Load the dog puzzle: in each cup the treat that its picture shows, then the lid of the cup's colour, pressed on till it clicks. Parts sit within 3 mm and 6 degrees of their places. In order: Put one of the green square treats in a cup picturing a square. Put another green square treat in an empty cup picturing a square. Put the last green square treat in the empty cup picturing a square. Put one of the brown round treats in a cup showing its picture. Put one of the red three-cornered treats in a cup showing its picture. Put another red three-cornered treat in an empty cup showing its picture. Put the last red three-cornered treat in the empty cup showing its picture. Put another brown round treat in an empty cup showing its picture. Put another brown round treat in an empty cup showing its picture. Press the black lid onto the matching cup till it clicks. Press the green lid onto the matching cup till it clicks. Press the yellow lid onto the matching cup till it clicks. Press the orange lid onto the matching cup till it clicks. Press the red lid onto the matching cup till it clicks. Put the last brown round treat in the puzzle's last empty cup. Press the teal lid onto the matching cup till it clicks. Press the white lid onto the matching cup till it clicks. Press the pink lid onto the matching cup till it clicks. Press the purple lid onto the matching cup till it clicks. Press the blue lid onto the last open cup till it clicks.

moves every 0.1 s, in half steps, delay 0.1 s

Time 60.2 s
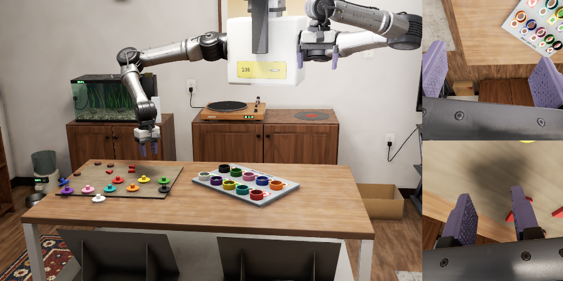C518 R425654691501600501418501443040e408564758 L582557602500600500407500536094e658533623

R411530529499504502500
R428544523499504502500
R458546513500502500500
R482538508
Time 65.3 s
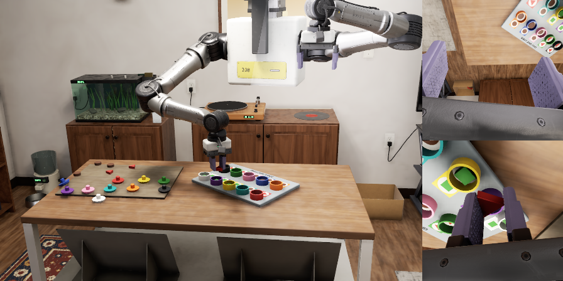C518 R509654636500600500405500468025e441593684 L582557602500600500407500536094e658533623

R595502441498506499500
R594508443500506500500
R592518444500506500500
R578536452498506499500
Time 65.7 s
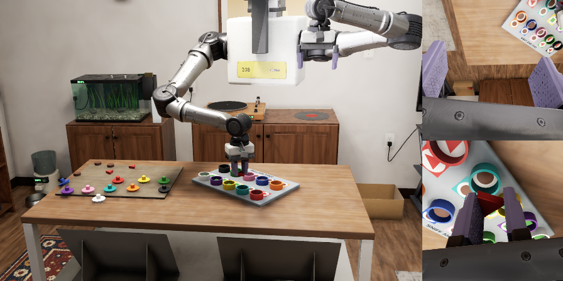C518 R529656624500600501404500472025e461595672 L582557602500600500407500536094e658533623

R560550464498506499500
R532550480
R513540490
R501524498
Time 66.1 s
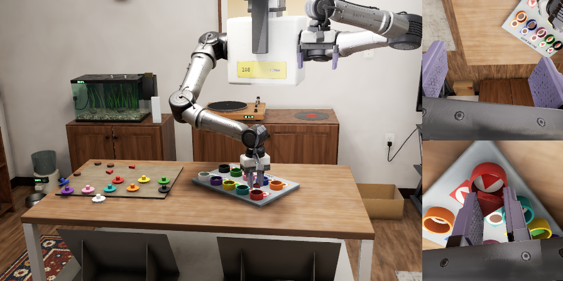C518 R535665620500600500403500474025e472600669 L582557602500600500407500536094e658533623

hold
R500500500
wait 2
R500506500
R499514502
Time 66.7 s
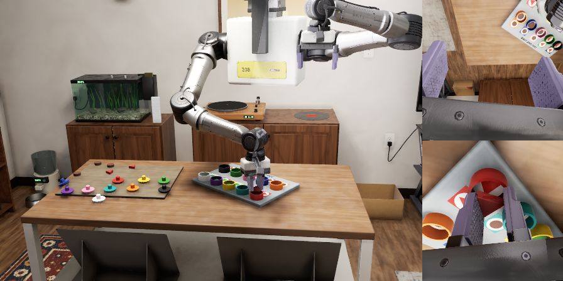C518 R535666620500600500403500474025e472600669 L582557602500600500407500536094e658533623

R499518502
R500516500
hold
R500504500
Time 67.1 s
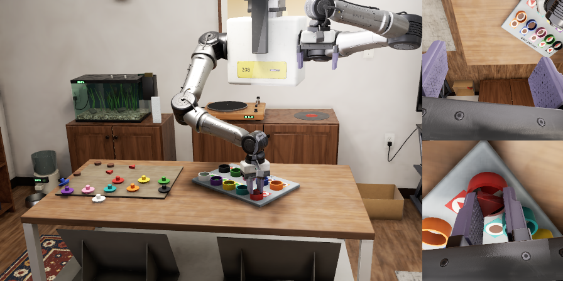C518 R535669621500600500403500474025e473602670 L582557602500600500407500536094e658533623

hold
hold
R500500500500500500512
hold
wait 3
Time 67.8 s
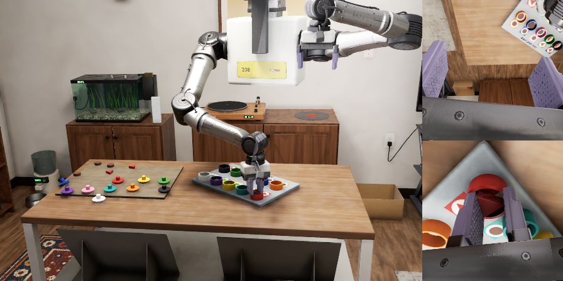C518 R535669621500600500403500474030e473602670 L582557602500600500407500536094e658533623

hold
hold
hold
R499480502
R493458506500500500504
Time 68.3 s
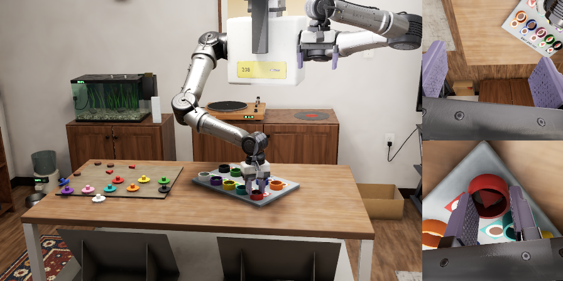C518 R535669621500600500403500474037e473601670 L582557602500600500407500536094e658533623

R477440514
R456434528502502501500
R434444545500504500500
R419462556500504500500
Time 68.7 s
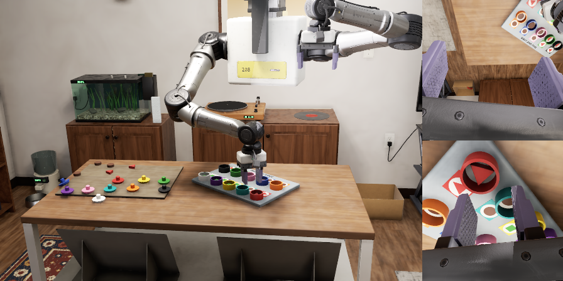C518 R527655626500600500403500476041e460596672 L582557602500600500407500536094e658533623

R410482563502504501500
R407494564
R406500566502504501500
R406502566
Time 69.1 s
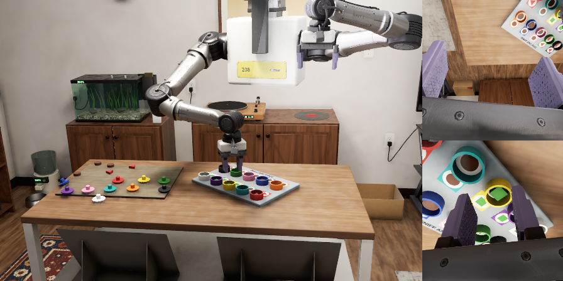C518 R510653638500600500403500477041e441594685 L582557602500600500407500536094e658533623

R407500564500504500500
R407500564
R409500565500504500500e430472582
R409502565
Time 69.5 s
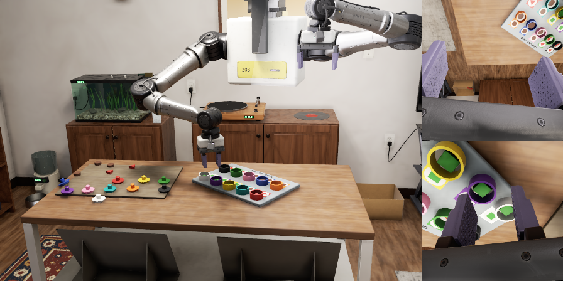C518 R489653653500600500402500480041e425590702 L582557602500600500407500536094e658533623

R407500564502504501500
R407500564
R408500562500502500500
R407500564500504500500
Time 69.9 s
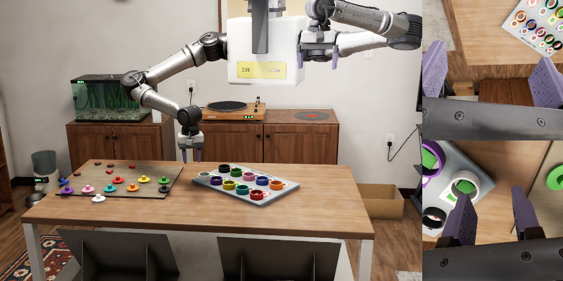C518 R472653665500600500402500482041e414583722 L582557602500600500407500536094e658533623

R407500564
R408500562500504500500
R409500565e480450591
R409500565500504500500
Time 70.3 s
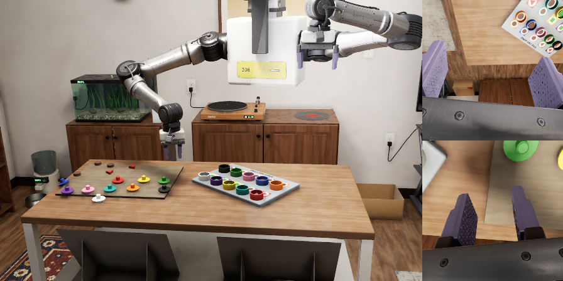C518 R453653678500600500401500485041e409574742 L582557602500600500407500536094e658533623

R408500562
R407502564502504501500
R407500564
R407500564500502500500
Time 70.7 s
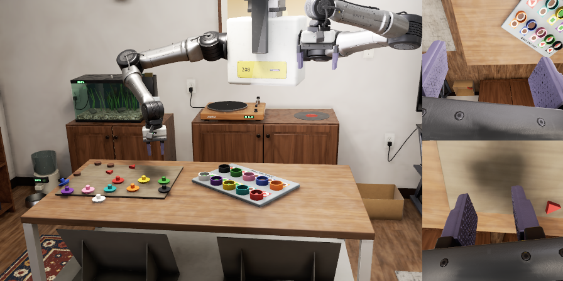C518 R431653693500600500401500487041e408564759 L582557602500600500407500536094e658533623

R407506564500504500500
R411514561
R422530555500502500500
R437542544500502500500
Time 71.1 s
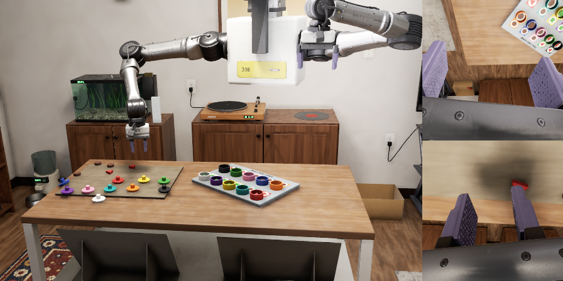C518 R413656706500600500401500489041e410558769 L582557602500600500407500536094e658533623

R461544527
R483538510499502502500
R497522503
hold
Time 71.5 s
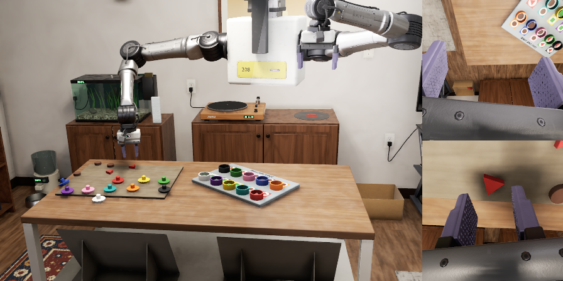C518 R408663710500600500400500490041e410560768 L582557602500600500407500536094e658533623

hold
hold
R498514506
R496528509
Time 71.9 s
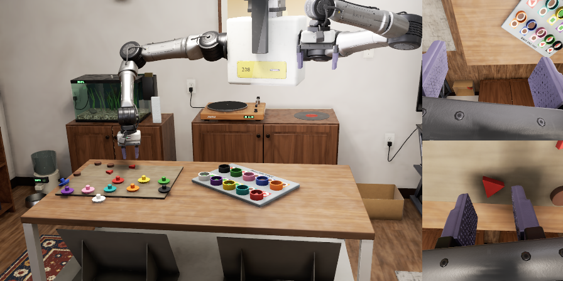C518 R407664710499600500400499491041e410561768 L582557602500600500407500536094e658533623

R497544512
R498548510
R500540506
R501528503
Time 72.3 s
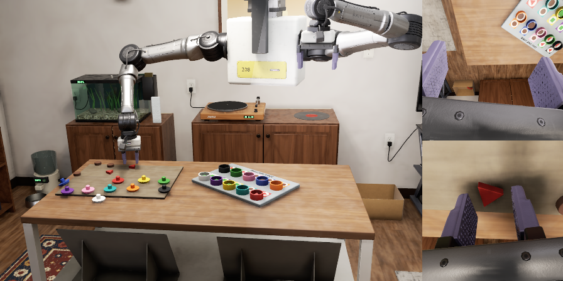C518 R407673712500600500400500490041e409565765 L582557602500600500407500536094e658533623

R501514498
hold
hold
R499500502
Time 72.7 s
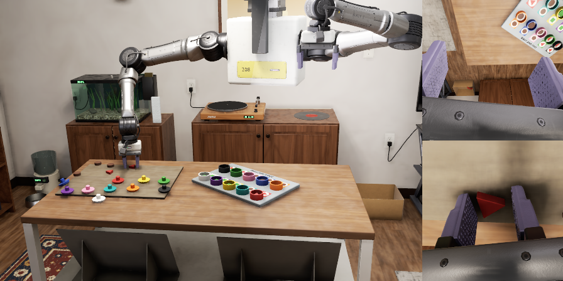C518 R407675712500600500400499490041e409566764 L582557602500600500407500536094e658533623

hold
R500500500501500498480
hold
hold
hold
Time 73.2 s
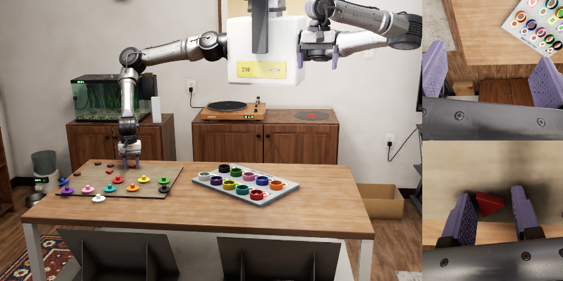C518 R407675712500600500400500490032e409566764 L582557602500600500407500536094e658533623

hold
hold
hold
hold
R502480501
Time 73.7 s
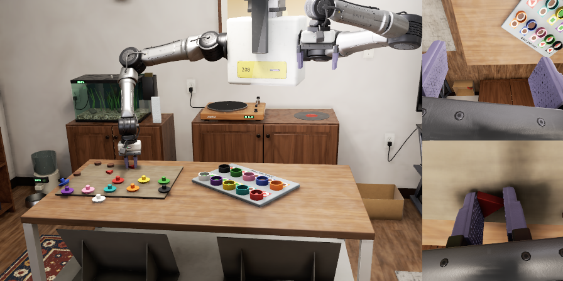C518 R407675712500600500400500490025e409566764 L582557602500600500407500536094e658533623

R504458500
R515432495499498502500
R532418489500496500500
R559422483
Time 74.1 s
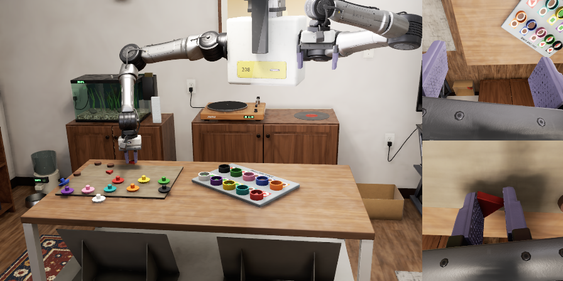C518 R409665711500600500401500490025e410559770 L582557602500600500407500536094e658533623

R580438474500496500500
R599462469500496500500
R608482468501496498500
R610494467501496498500e492532451
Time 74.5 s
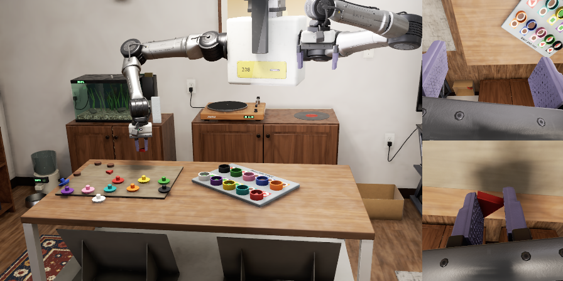C518 R426654706499600500401499487025e409560769 L582557602500600500407500536094e658533623

R611498465500496500500
R609500465500496500500
R610502467501496498500
R609502466500496500500
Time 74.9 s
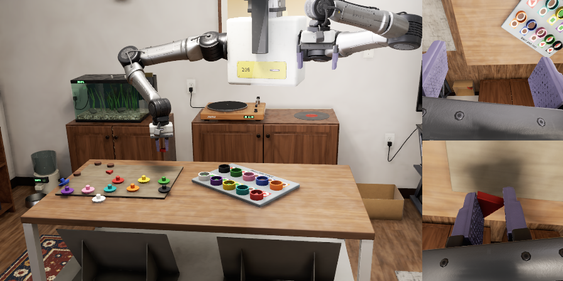C518 R452653698500600500401500484025e408569755 L582557602500600500407500536094e658533623

R609500466500496500500
R610500467500496500500
R610500467500494500500e525564400
R610500467e534564395
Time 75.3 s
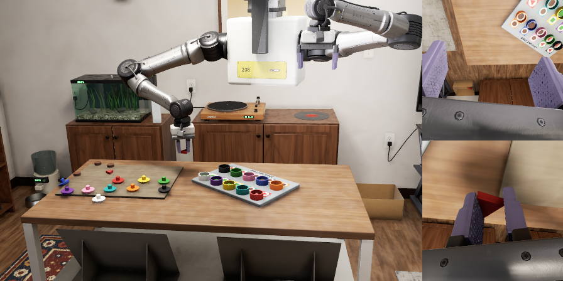C518 R475653691499600500402500481025e412583736 L582557602500600500407500536094e658533623

R609500465499496497500e547564396
R610502467501496498500e557564398
R609502466500496500500e567562400
R609508466500496500500e576560403
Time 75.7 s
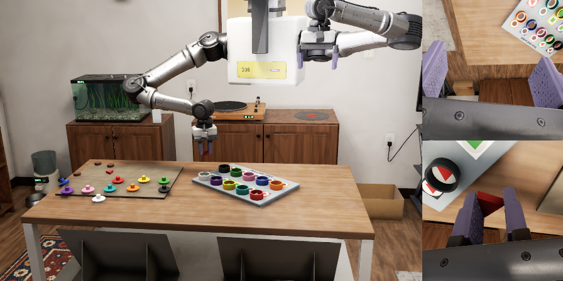C518 R495653685500600500402500478025e423596714 L582557602500600500407500536094e658533623

R605518469500496500500
R591534472500496500500
R571548479500496500500
R541550489
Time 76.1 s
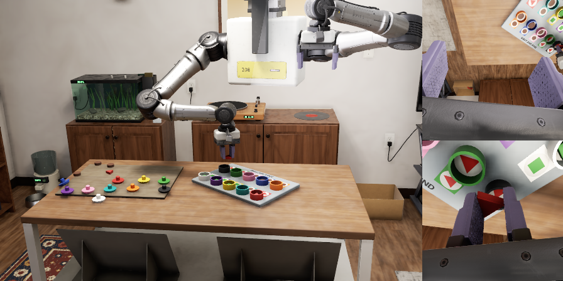C518 R516659678500600500403500475025e439607700 L582557602500600500407500536094e658533623

R519542495
R503524497
R500508500
hold
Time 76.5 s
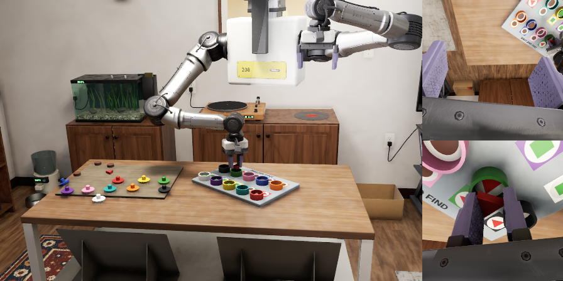C518 R520666677500600500403500475025e442610700 L582557602500600500407500536094e658533623

hold
hold
R498508499
R498516499
R498518499
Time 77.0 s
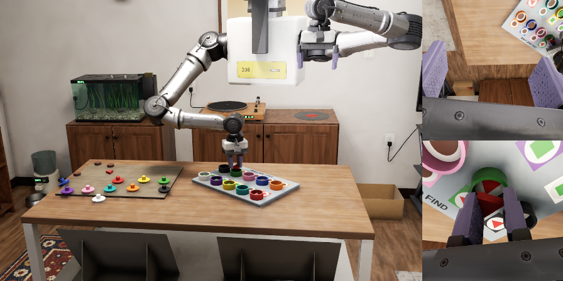C518 R519667677500600500403500475025e442611701 L582557602500600500407500536094e658533623

R500514500
R500508500498498499500
hold
R500500500500500500500
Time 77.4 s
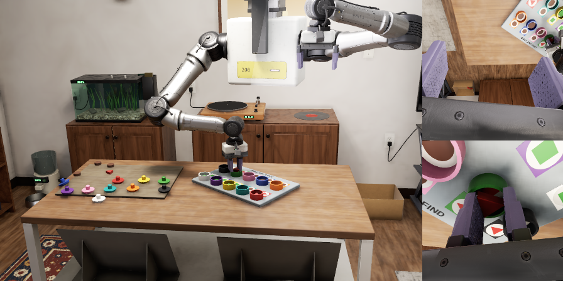C518 R519669677500600500403500474025e442611701 L582557602500600500407500536094e658533623

hold
R501500498500500500512
hold
hold
hold
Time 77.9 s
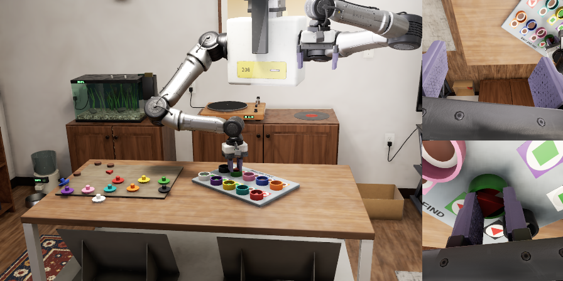C518 R519669677500600500403500474031e442611701 L582557602500600500407500536094e658533623

hold
hold
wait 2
R497480501
R490458503500502500504
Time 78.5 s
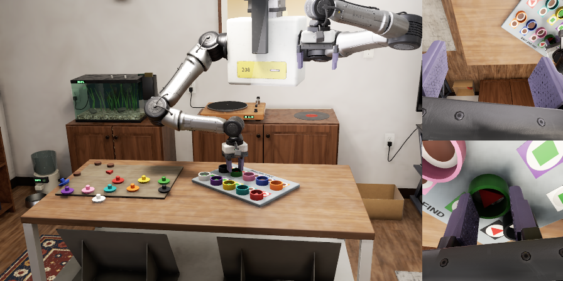C518 R519669677500600500403500474037e442611701 L582557602500600500407500536094e658533623

R468440504500504500500
R445434508500508500500e446452517
R416444511500510500500
R398464513500510500500
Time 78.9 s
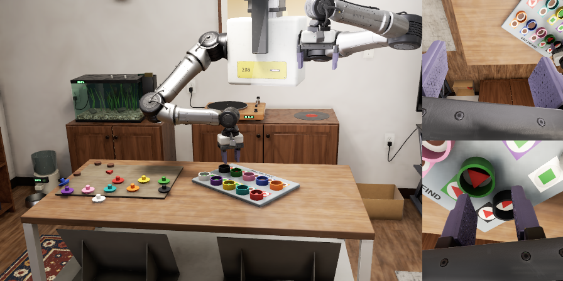C518 R511656678500600499402500478041e432602705 L582557602500600500407500536094e658533623

R387484517503510499500
R386494516502512501500
R386500514500512500500
R386502516500512500500
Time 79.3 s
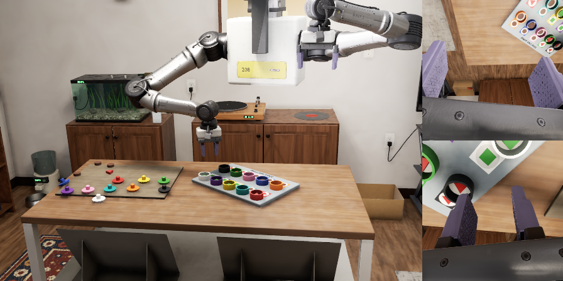C518 R488653681500600500401500486041e417590724 L582557602500600500407500536094e658533623

R386502516500510500500e456436586
R386500514500510500500e466436579
R386500514500512500500
R384500515500512500500
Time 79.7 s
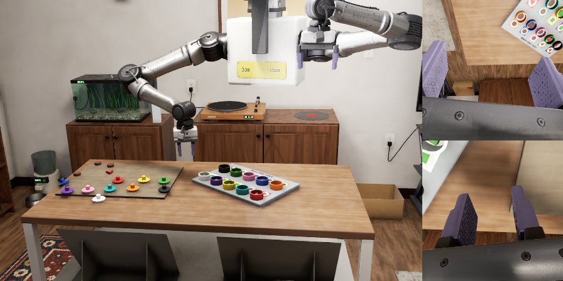C518 R464653685501600500400501494041e410577741 L582557602500600500407500536094e658533623

R386502516499510502500
R386500516499510502500
R386500516500512500500
R386500516500512500500
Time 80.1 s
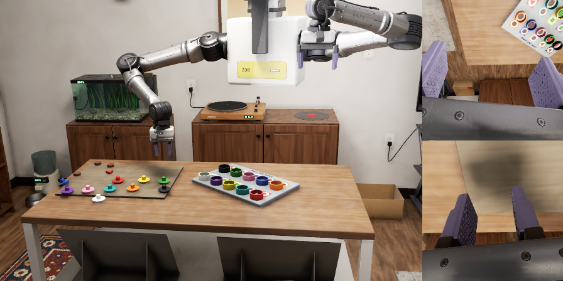C518 R437653689501600500400501503041e408568755 L582557602500600500407500536094e658533623

R386500514500510500500
R388502515502510501500
R386502514502512501500
R386502516499512502500
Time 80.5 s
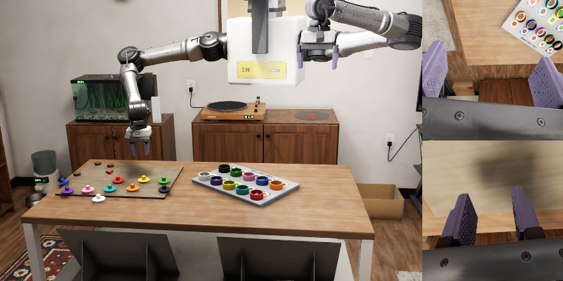C518 R417654692501600501400501510041e408564761 L582557602500600500407500536094e658533623

R386504516499510502500
R390512516500510500500
R402528512500510500500e497508480
R420544511499510502500
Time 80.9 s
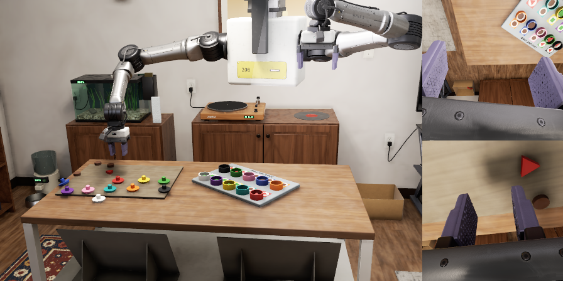C518 R393656695501600500402501518041e408564760 L582557602500600500407500536094e658533623

R451546504499506502500
R479540504500504500500
R496524500
hold
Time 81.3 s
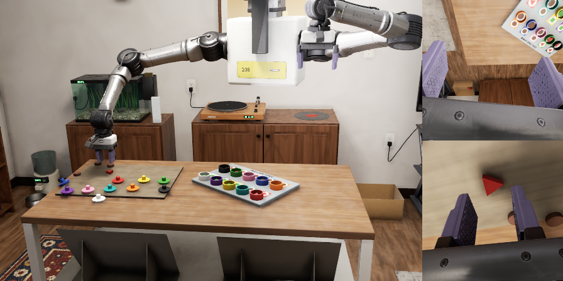C518 R384664696501600500402501522041e408568756 L582557602500600500407500536094e658533623

hold
hold
R502512505
R504526510
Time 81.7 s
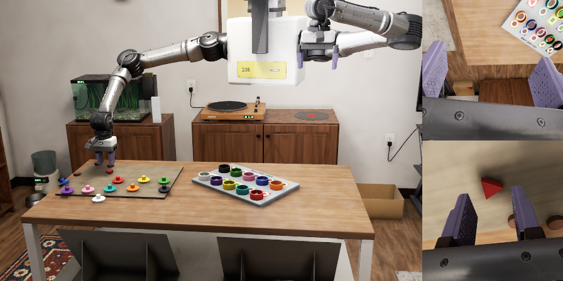C518 R384666697501600500402501522041e408568756 L582557602500600500407500536094e658533623

R506540513502502501500
R503544508
R500538504
R500526500
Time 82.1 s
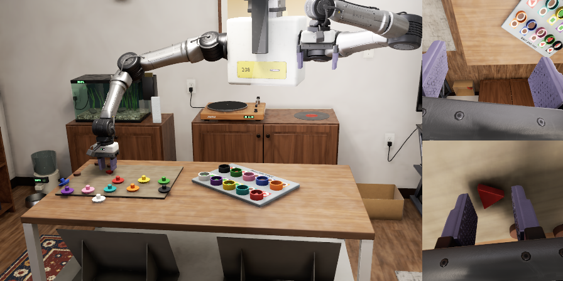C518 R385674698500600501403500523041e409572753 L582557602500600500407500536094e658533623

R499512502
hold
hold
R501500498499500502480
R501500498
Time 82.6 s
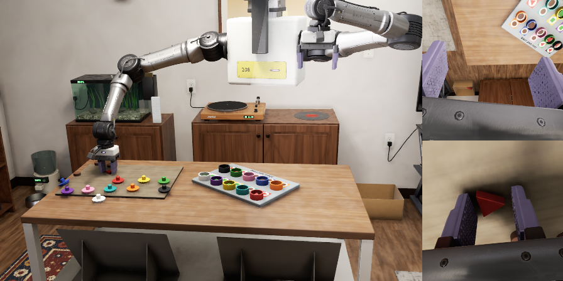C518 R385675698500600501403500523041e409573753 L582557602500600500407500536094e658533623

hold
hold
hold
hold
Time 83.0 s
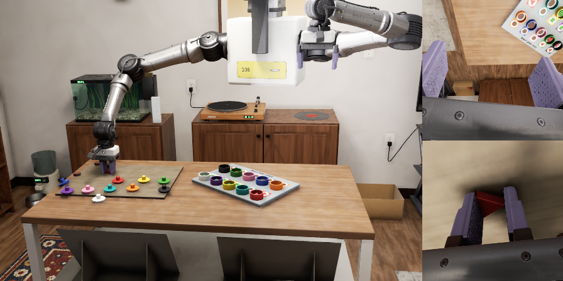C518 R385675698499600500403499523025e409573753 L582557602500600500407500536094e658533623

hold
hold
R500480500
R504458500
R513432499498496499500
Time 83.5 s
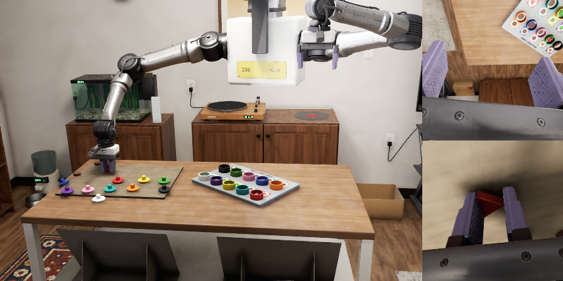C518 R385671698499600500403499523025e409570755 L582557602500600500407500536094e658533623

R531420498501492498500
R556424495501490498500
R581438492501488498500
R599460490500488500500
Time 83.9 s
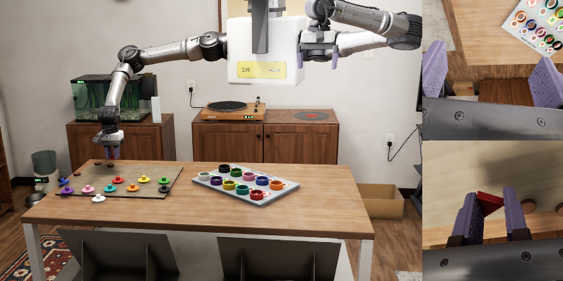C518 R399655697500600500401500515025e408562763 L582557602500600500407500536094e658533623

R608480490500490500500
R613494488501490498500
R612500489501488498500
R613500488500488500500
